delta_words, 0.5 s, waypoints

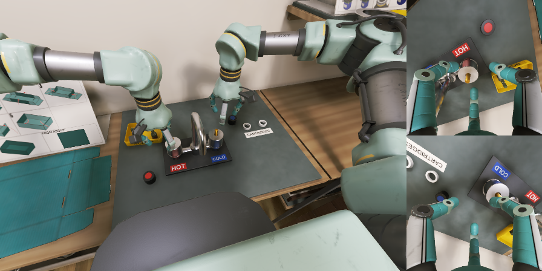R 77 405 429, -1 100 -1, -96 -1 -29, 64, tips 0 -40 146, 35 20 146, -34 20 146. L -133 405 311, 0 100 0, -97 0 -24, 63, tips 0 39 146, 34 -20 146, -34 -20 146. Base. Head -14 51. Camera 1446, 0 78 63, 100 0 0

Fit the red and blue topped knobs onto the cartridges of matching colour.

R right 59 down 84 away 100 cw 3 close 1t500500500i500500500m500500500 L left 59 down 83 near 66 tipaway 0 open 1t500499500i499500500m501500500 B500500500 E501500
